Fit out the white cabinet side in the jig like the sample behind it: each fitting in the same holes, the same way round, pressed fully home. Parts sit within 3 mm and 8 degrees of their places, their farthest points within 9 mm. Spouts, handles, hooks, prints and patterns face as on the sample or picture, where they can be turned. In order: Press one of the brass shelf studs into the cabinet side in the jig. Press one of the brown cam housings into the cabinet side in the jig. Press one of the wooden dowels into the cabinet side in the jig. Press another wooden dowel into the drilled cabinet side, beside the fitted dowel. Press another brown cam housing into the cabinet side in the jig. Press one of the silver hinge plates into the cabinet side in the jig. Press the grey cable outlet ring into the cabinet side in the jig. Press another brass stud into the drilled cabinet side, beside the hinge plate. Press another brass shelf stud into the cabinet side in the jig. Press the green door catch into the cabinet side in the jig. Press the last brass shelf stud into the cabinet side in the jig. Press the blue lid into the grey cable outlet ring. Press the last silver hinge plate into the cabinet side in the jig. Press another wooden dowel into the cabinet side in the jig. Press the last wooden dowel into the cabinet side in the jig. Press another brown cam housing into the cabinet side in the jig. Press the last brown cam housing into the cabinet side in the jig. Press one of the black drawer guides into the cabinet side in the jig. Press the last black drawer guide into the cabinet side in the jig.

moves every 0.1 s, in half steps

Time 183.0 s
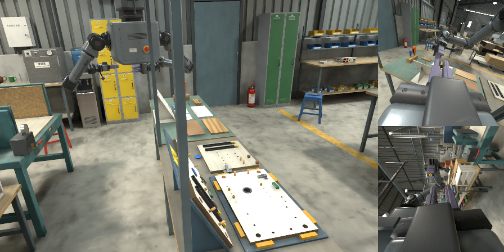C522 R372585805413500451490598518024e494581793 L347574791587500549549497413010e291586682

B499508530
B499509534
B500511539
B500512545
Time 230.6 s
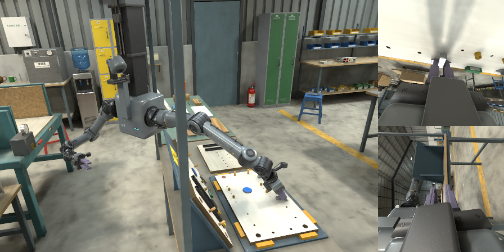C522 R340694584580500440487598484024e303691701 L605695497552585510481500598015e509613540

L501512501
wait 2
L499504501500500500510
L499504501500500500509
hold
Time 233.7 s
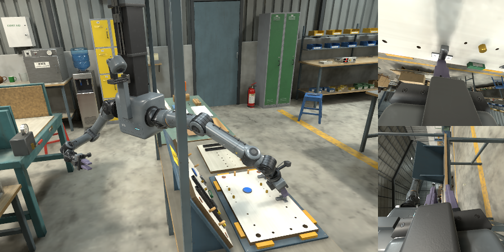C522 R341694584580500440488598484024e303691701 L609694498551586511481499598000e511616541

L493508507500500500505
hold
hold
hold
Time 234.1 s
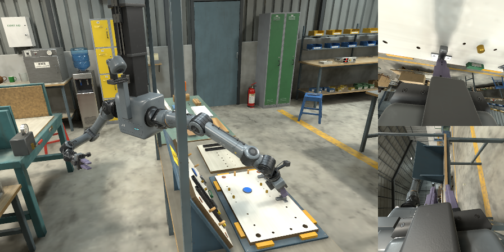C522 R340694584580500440488598484024e303691701 L608694498551585511481499598000e511615541

L498506504
hold
L498504504
L501500501501500499500
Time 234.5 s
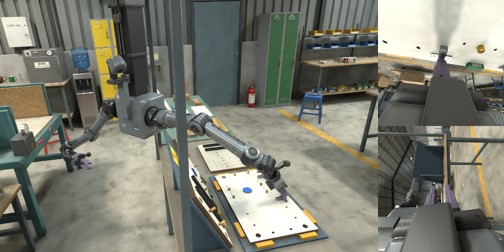C522 R340694584580500440488598484024e303691701 L608694498551585510481499598000e511615541

L506500500500500497500
L504514504500500500500
L500532511503498503500
L497552520503498506500
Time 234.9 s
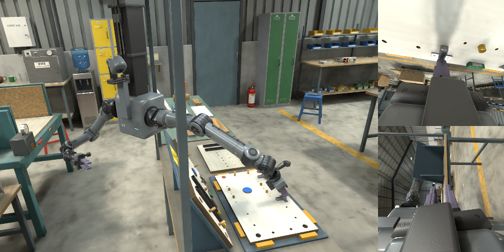C522 R340694584580500440487598484024e303691701 L608694498552585511481499598000e511616541

L494566525503498509500
L494568525
L493508507500500500500
hold
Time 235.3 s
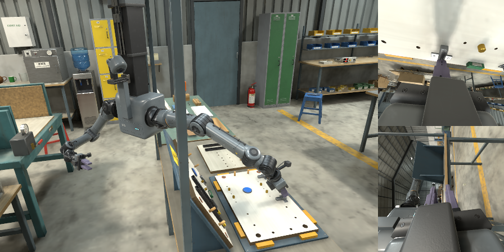C522 R341695584580500440488598484024e303691701 L608694498550586512480498598000e511616541

hold
L500508506
hold
hold
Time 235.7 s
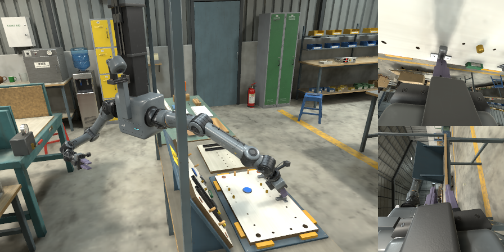C522 R340694584580500440488598484024e303691701 L608694498551585512480498598000e511616541

L497490511
L494474520501498501525
L487464545503488503500
L479466577505478506500
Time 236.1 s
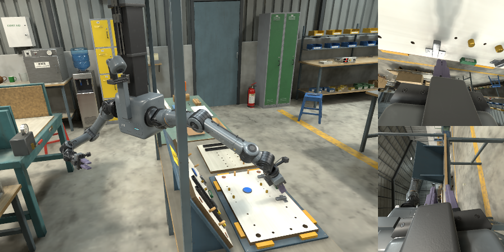C522 R340694585580500440487598484024e303691701 L606689504549586515477497597000e509609542

L474474595507476504500
L471482604508476503500
L468486604507474502500
L470488602506474500500e484450512
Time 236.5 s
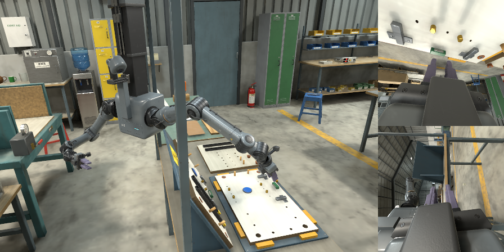C522 R340694585580500440487598484024e303691701 L600685525543586527459492591025e506594546

L470492602507474499500
L468496601506474497500
L466500601504474496500
L466502601504476493500
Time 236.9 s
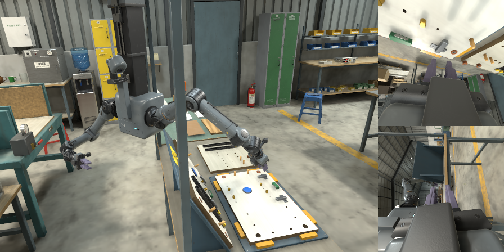C522 R340694584580500440487598484024e303690701 L594684545539584537445490583025e503585549

L466506598504476493500
L464508596503476492500
L464512596502476490500e495482513
L464514596503476489500
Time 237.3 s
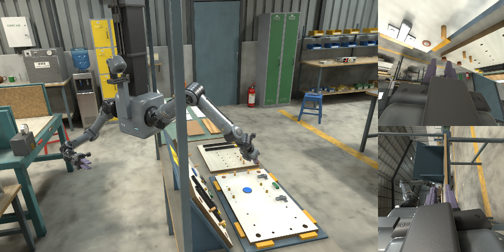C522 R340694584580500440488598484024e303690701 L585686569537581546428493569025e502579553

L464516594502478487500
L466518587500480489500
L475522561500484492500
L486524535500490494500
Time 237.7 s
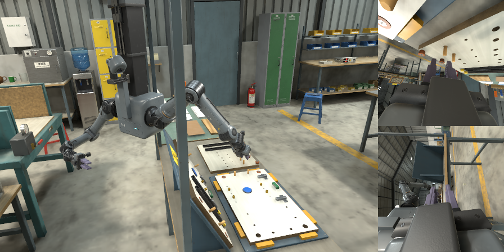C522 R340694585580500440487598484024e303690701 L578690588536577553418499558025e503578556

L494516514
hold
hold
hold
hold
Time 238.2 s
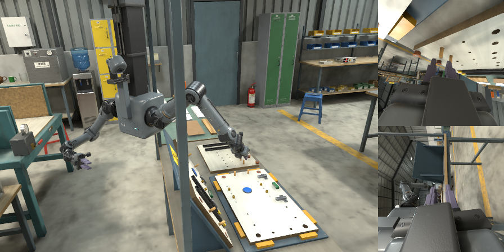C522 R340694584580500440487598484024e303690701 L578692589536577553417500556025e504578556

L502512496
L502526493
L502532496
L501528499
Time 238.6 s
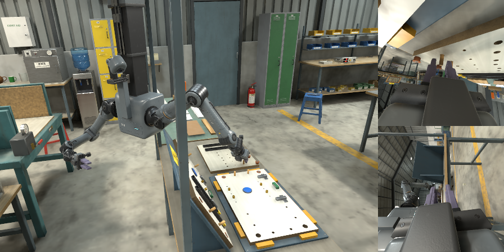C522 R340694584580500440487598484024e303690701 L578697588536577553417500556025e506582555

L500516500
hold
hold
L499502499500500500475
hold
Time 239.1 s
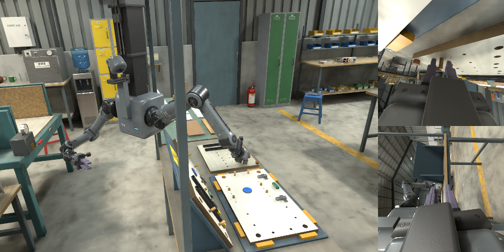C522 R340694584580500440487598484024e303690701 L578699588536577553417500556025e507583555

L500500500
hold
hold
hold
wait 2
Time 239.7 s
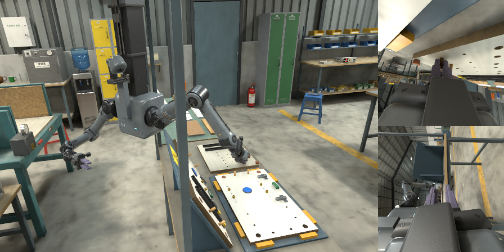C522 R340694584580500440487598484024e303690701 L578698588536577553417500556009e507583555

L500480500
L502460496
L511456476498510504500
L523464454497522511500
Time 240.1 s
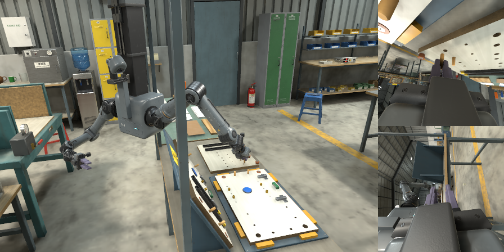C522 R340694585580500440487598484024e303690701 L579692586537577552419499559009e504579556

L529476440495528515500
L530484433494532517500
L529488429492534515500
L528490427494534514500e499500499
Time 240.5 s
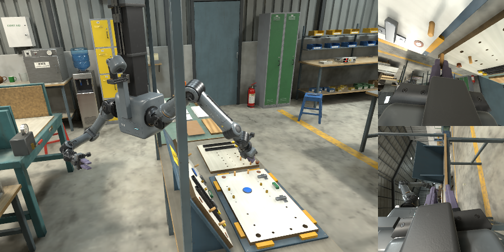C522 R340694584580500440487598484024e303690701 L586687570538585538438493578009e503576557

L525492427494534514500e499504496
L522494427493534512500
L521494426493534510500
L518494426493536510500
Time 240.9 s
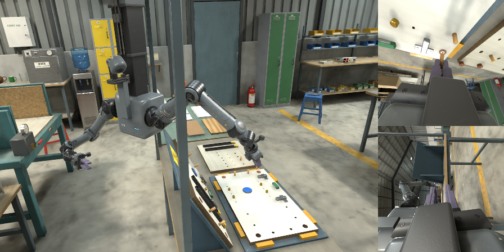C522 R340694584580500440487598484024e303691701 L590686555538589525458492591009e503577557

L514494424494536508500
L512494423494536508500
L511494421493536507500
L510496422493536504500
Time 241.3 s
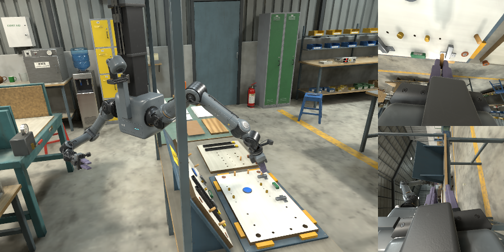C522 R340694584580500440487598484024e303691701 L594684536537592509489495599009e505579557

L507498422493536504500
L503498421493536504500
L500496418493536501500
L500498418492536500500
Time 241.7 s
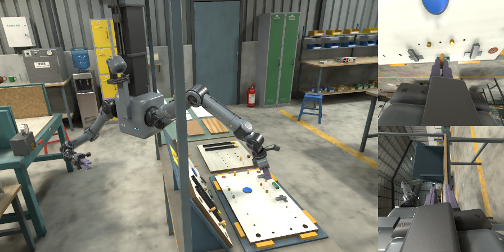C522 R340694584580500440487598484024e303691701 L594684518536593494517500599009e507582556

L497500418492536500500
L494500418493536498500
L493500416492536497500
L490500416490536495500
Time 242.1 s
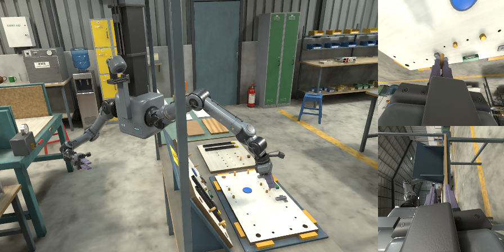C522 R340694584580500440487598484024e303691701 L593684500533592479543505590009e509586554

L487502416492536494500e502526482
L486502415492536494500
L482504413490536493500
L479504413490536490500
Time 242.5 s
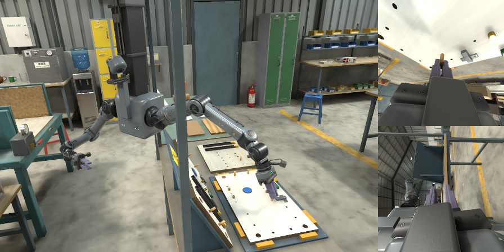C522 R340694584580500440487598484024e303691701 L589684481531588464567507574009e510593550

L477504412490534490500
L475506411490534490500
L475506411489534488500
L472506411489534485500
